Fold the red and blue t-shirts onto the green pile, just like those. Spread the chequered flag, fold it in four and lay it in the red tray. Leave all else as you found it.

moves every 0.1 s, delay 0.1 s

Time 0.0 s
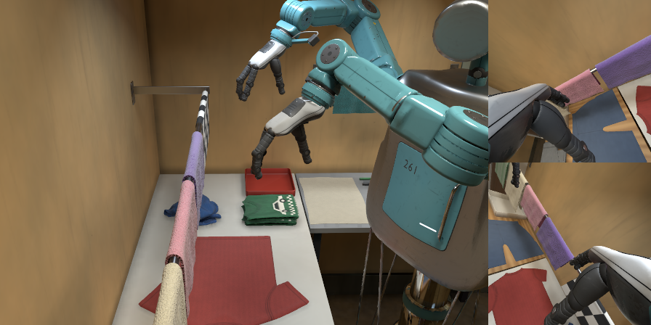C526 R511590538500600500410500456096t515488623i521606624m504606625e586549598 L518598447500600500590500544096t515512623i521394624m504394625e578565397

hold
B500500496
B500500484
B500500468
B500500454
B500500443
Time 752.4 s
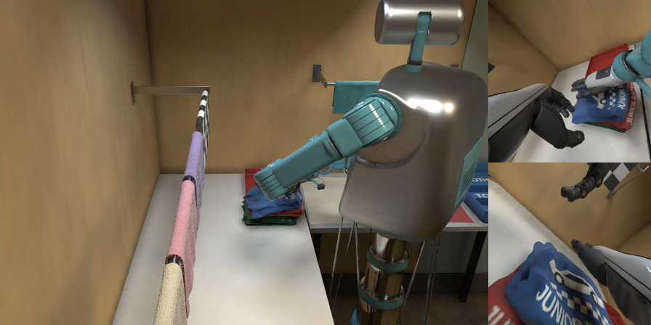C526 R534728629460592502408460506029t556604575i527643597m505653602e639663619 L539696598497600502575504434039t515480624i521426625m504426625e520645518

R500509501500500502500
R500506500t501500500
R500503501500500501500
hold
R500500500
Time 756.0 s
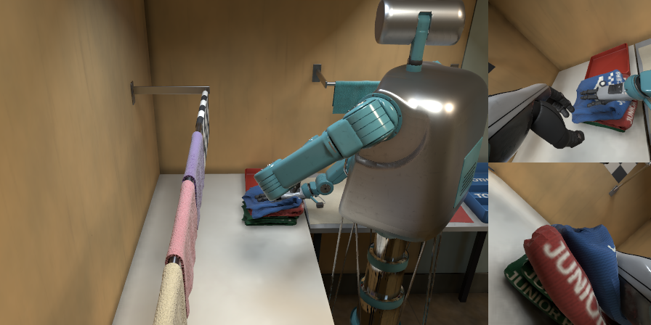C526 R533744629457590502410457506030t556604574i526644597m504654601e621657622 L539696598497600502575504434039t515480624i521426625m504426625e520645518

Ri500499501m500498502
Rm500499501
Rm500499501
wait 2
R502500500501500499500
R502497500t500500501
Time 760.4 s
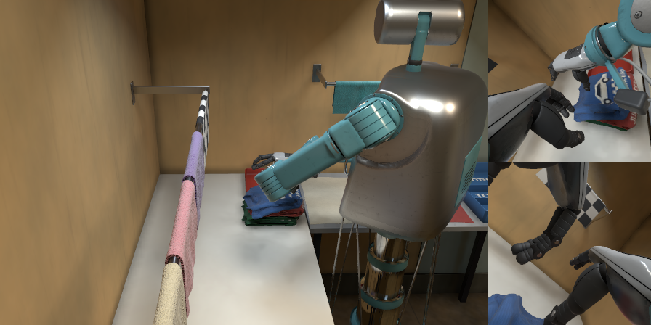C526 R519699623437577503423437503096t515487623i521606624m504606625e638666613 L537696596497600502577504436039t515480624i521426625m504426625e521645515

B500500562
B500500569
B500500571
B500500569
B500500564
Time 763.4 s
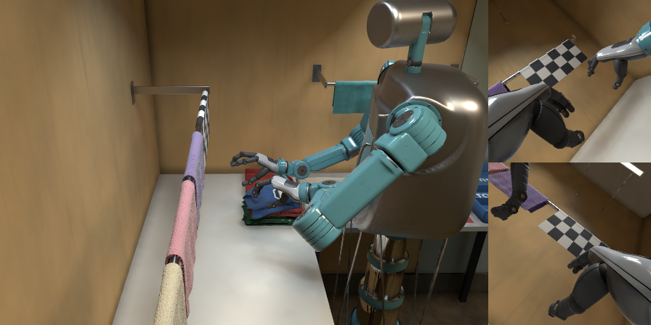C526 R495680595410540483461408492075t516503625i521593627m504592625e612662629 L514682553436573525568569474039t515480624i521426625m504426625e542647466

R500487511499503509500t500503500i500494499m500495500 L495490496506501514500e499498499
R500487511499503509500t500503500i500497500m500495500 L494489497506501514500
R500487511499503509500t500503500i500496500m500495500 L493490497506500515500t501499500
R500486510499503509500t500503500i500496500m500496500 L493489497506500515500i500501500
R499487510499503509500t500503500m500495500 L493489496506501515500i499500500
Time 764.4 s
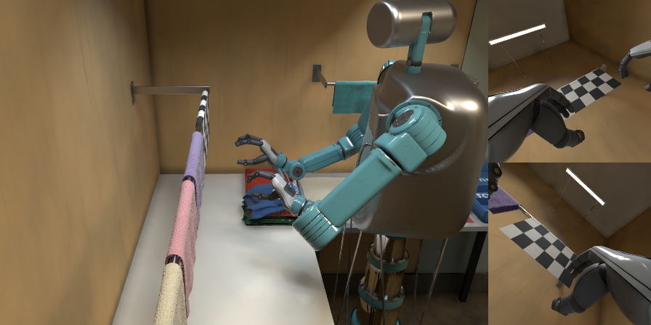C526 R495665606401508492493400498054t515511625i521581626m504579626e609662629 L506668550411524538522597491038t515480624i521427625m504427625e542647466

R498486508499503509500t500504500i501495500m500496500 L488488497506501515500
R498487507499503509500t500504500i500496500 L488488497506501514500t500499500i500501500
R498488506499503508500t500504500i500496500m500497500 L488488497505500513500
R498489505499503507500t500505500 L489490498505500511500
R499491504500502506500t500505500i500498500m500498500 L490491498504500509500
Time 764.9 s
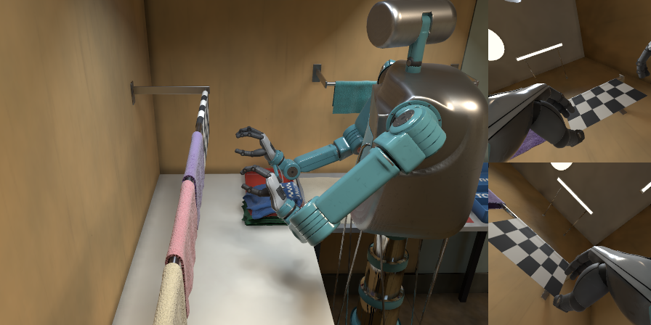C526 R494657610400491498509400500041t515517625i521573626m504573626e604662627 L499661549409494540495600503037t515479624i521428625m504427625e541647471

R499494503500501504500t500503499i500497499 L493494499503500507500
R499496502500501503500t500508499i500494499m500496499 L496496499502500505500
Rt500501500i500501500m499500500 L498498500
Ri500502500m500501500 L499499500
hold
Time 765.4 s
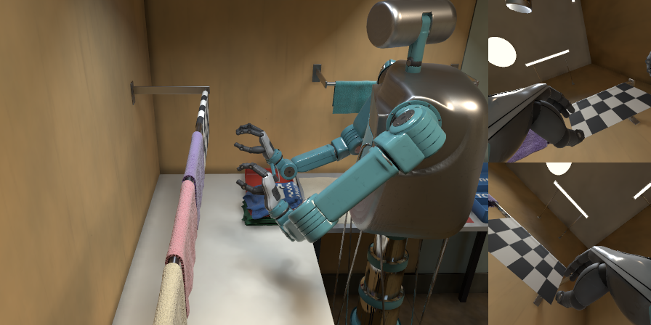C526 R494655611401486499514401500033t515523624i521571625m504571625e603662627 L497658548409486540487599506037t515479624i521428625m504427625e540647473

Rt500499500i500501500
hold
R500499500
Re501502504 Le500503497
R500499500e502506505 L500499500e498505495
Re503511505 Le495507494
Re504514505 Le493508493
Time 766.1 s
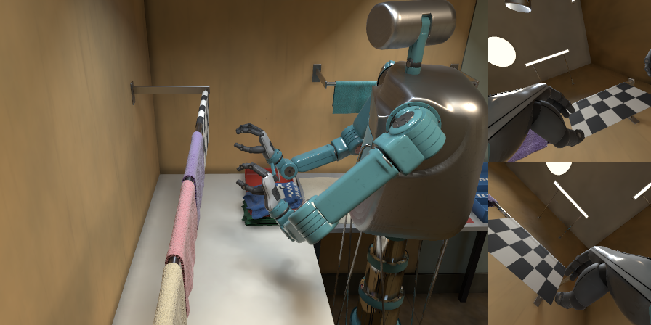C526 R494654611401486499514401500036t515521624i521572625m504573625e603663628 L497658548409487540488599506037t515479624i521428625m504427625e540648472

Re504516506 Le492510492
Re504518506 L500499500500500501500e491511492
Re504519506 Le491512492
Re503520506 Le491512492
Re503520505 Le492512492
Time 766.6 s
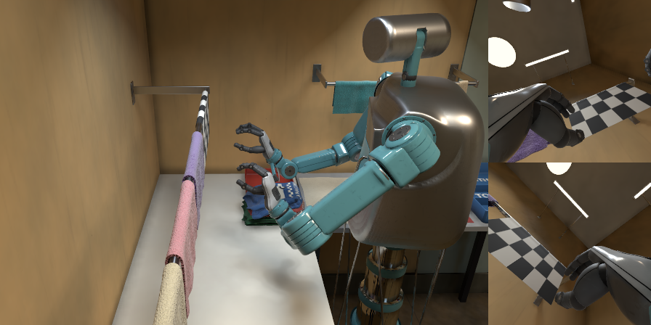C526 R494654611401486500514401500036t515521624i521572625m504573625e605672630 L497658548409486540487599506037t515479624i521428625m504427625e536653468

Re502519504 Le492512493
Re501517503 L500500500e493511494
R500500500e501515502 Le494509495
Re500511502 L500501500e496508497
R500501500 Le497506498
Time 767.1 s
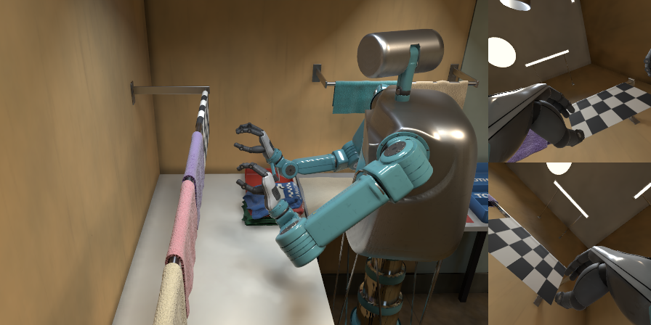C526 R494654611401486500514401500036t515521624i521572625m504573625e606681632 L497658548409486540487599505037t515479624i521428625m504427625e532659465

hold
hold
hold
hold
R499500501 L499501500
R498500501500500501500 L497500500500500501500
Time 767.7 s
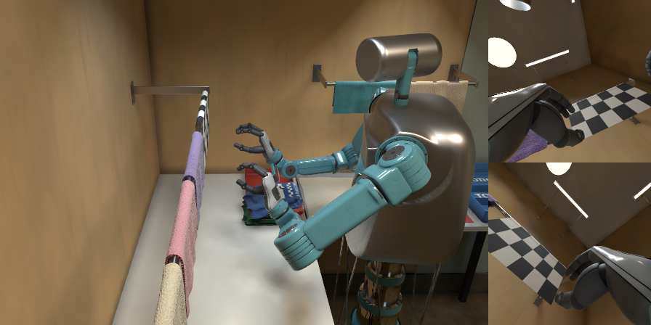C526 R494655611401486499514401500036t515521624i521572625m504573625e606683633 L497658548409486540487599506037t515479624i521428625m504427625e531661464

R496500501500500502500 L494498500501500502500
R494500501500500503500 L492498500502499503500
R492500503499500504500 L490498500502499504500
R491500503499500505500 L488497500502499505500
R490500503500500505500 L487496500502499505500
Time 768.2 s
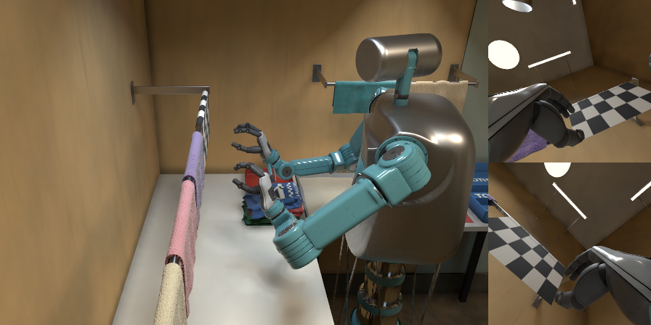C526 R492654612402482500518402500036t515521624i521572625m504573625e602683632 L494657548410481539483598507037t515479624i521428625m504427625e531660466

R489499502500500505500 L487496499502499505500
R488499503500500505500 L486497499502499505500
R488500502500500505500 L486497500502499505500
R487500502500500505500 L486498501502499505500
R487499502500500505500 L486498500502499505500
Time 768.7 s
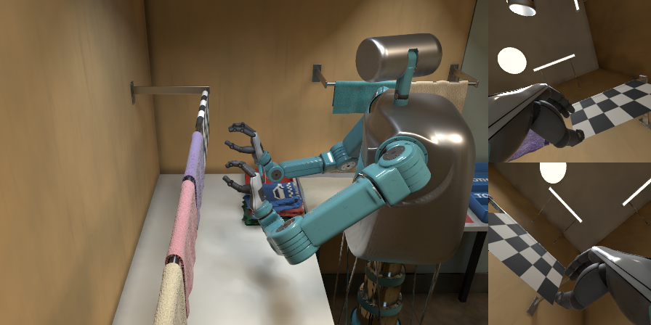C526 R486654613404472499528404500036t515521624i521572625m504573625e594682630 L487655548411471536473596511037t515479624i521428625m504427625e530660469

R487499502500500506500 L485498500502499505500
R486500501500500506500 L485498500502499505500
R484500501500500507500 L484499500502499506500
R483500501499500507500 L484499500502499506500
R483501501499500507500 L484499500502499506500
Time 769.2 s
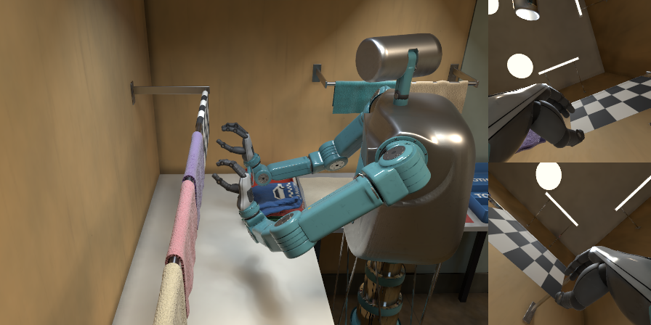C526 R478653614408460499540408500036t515521624i521572625m504573625e578677624 L478654548415460533462592514037t515479624i521428625m504427625e529660477

R484501501500501506500 L485499500503498506500
R484500502500501506500 L486499501503498506500
R487499501500500506500 L488499501502499505500
R491496499500500505500 L491496500501499503500
R494494499 L494493499
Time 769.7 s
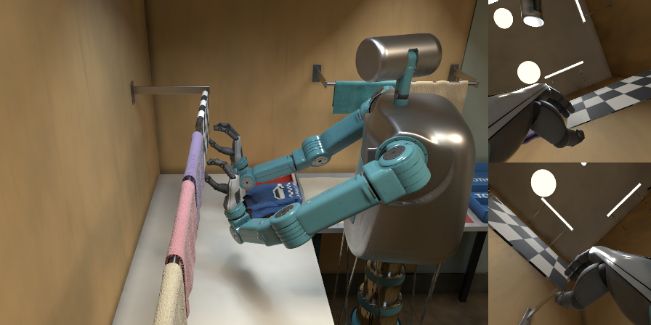C526 R471652615413450500550413500036t515521624i521572625m504573625e563668615 L471653548419450530453587517037t515479624i521428625m504427625e530661486

R495492500 L496491500
R497492501 L497491500500500500500
R498493501500500500500 L498493500
R499495500 L499495500
hold
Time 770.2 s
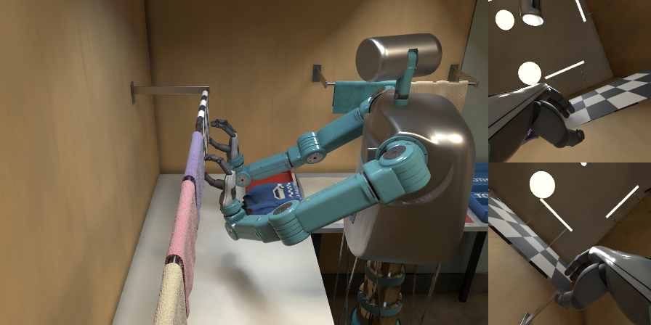C526 R469648615414448500552414500036t515521624i521572625m504573625e560665613 L469648548419449529452586517037t515479624i521428625m504427625e529659486

L500499500
hold
hold
R500499500t500503500i500498500m500497500 L500499500t500498500i500502500m500503500
R500498501i500499500m500499500 L500498500i500501500m500501500
R500498501t501509498i500496499m500497499 L500498500t500492498i500505499m500503499
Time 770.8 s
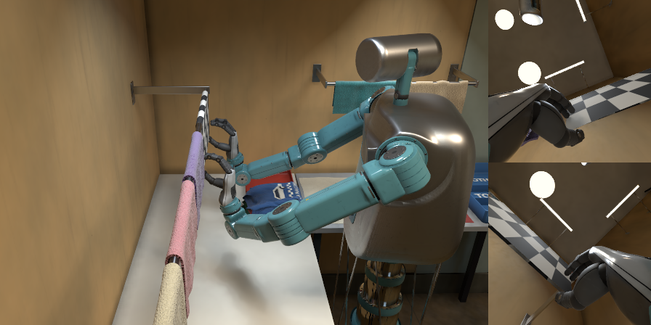C526 R469648615414449500551414500034t515523624i521571625m504571625e560665614 L469648548419449529452586517035t516478624i521429625m504428625e528659485

R500498500t500504500i500496500m500496500 L500498500t500496500i500504500m500504500
Rt500503500m500495500 L500498500t500497500m500505500
R500498500t499501501i500498501 L500498500t499499501i500503501
Rt500503500i500496500m500496500 Lt500497500i500504500m500505500
Rt500499500i500499500m499500500 Lt500497500
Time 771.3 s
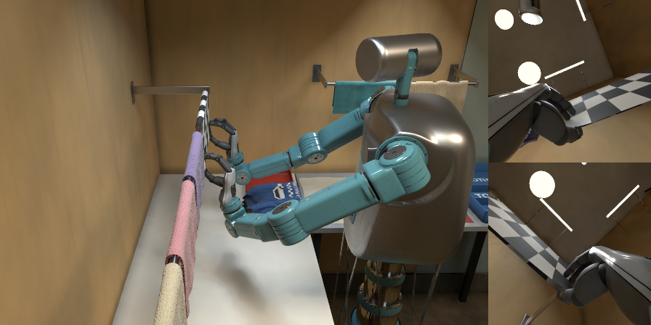C526 R469646615414448500552414500022t515529624i521566625m504565625e561666615 L469647548419449529452586517023t515472624i521434626m504434625e528658485

Rt500506498i500495499m500497499 Lt500495499i500504499m500502500
Rt500501500i500498500m500498500 Lt501489497i499507498m500503499
Rt500503500i500496500m500496500 Lt501484495i499510497m500505498
Rt500501501i500497501
Rt500500501i500499500m500500501 Li500505499m500503499
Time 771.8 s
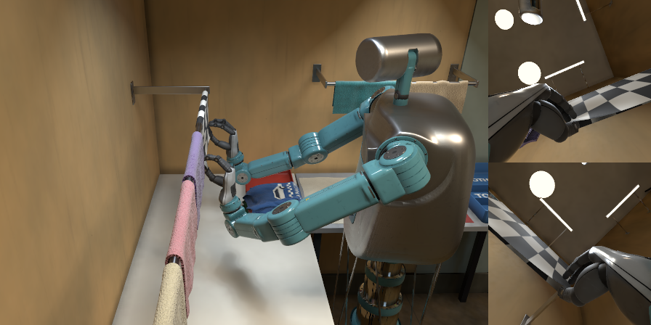C526 R469647615414449500551414500016t515532624i521562625m504562625e561666615 L469647548419449529452586517002t516459621i520444623m504440624e528658485

Rt500507498i500495498m500498499 Lt500496499i500504499m500502500
Rt500501500i500498500m500499500 Lt500496499m500502500
Rt500504499i500496500 Lt500495499i500505499m500502500
Rt501507498i499495499m500498499 Lm500502500
Rt501513496i499491497m500495498 Lt501494498i500506498
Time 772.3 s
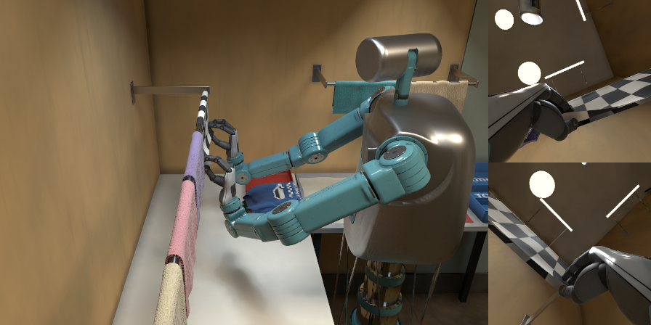C526 R469647615414449500551414500009t515535623i521557625m504560625e561666615 L469647548419449529452586517000t516457621i521444624m504443623e528658485

Rt501512496i499492497m500495498 Lt501493498i500507498m500502500
Rt501509497m500496499
Ri500493498 Lm500502500
Rt501509497m500498500 Lt501492497i499508497m500502499
Ri500492497
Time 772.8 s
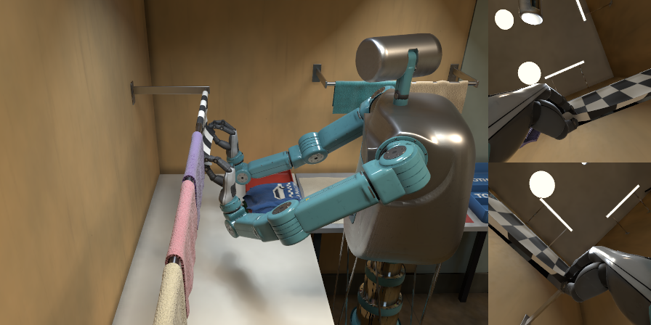C526 R469647615414449500551414500000t516542622i521554624m504555623e561666615 L469647548419449529452586517000t516457622i522445624m504446623e528658485

Rt501510497m500498500 Lt501491497m500502500
Ri499491497 Lm500501500
Rt501510496 Li499509497
Rt501510496m500498500 Lm500501500
Rt502511496i500490497
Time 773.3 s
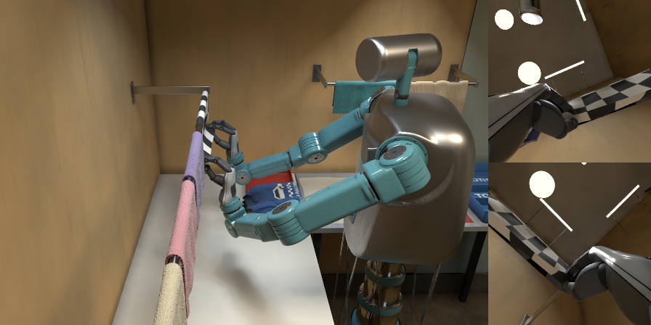C526 R469647615414449500551414500000t515543622i520554625m504553623e561666615 L469647548419449529452586517000t516457622i521445625m504447623e528658485

Lt501490497
Ri500490496 Li499510496
Rt502512496i499490496m501497499 Lt501490496m500502499
Lt501490496
Li500511496
Rt502512495i499489496
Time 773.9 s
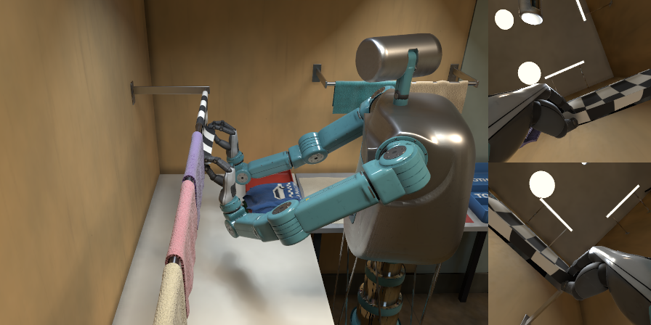C526 R469647615414449500551414500000t515543623i521553625m505552624e561666615 L469647548419449529452586517000t515456622i521445625m504448623e528658485

hold
Rt502513495
hold
hold
hold
